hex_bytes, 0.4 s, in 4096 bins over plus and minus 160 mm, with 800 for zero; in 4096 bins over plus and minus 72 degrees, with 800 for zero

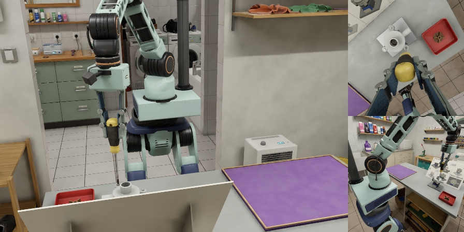R -175 356 891, 0 100 0, -99 0 17, 31. Base. Camera 636, -1 34 94, 100 2 0

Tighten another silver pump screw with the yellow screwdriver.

7F88107FF7F97FF30DFFF800800800
